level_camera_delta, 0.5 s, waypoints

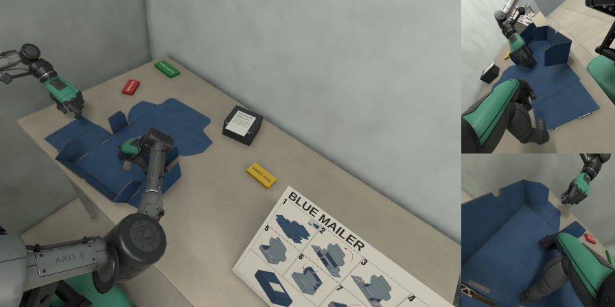R -224 761 551, -2 100 3, -84 -3 54, 96, tips 16 -13 122, 21 106 124, 4 106 125, -13 107 122, -28 105 102. L -471 724 716, 8 100 -5, -87 9 48, 27, tips 16 -18 106, 16 -76 107, 6 -44 74, -10 -40 66, -22 -39 60. Base. Camera 775, 10 76 64, 99 -13 0

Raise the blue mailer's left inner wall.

R500522496497499499493t497506501i500500499m499499502r500500500l500499500 L485551503500502503501t500501500i500500500m500500500r500500500l500500500 B500500500
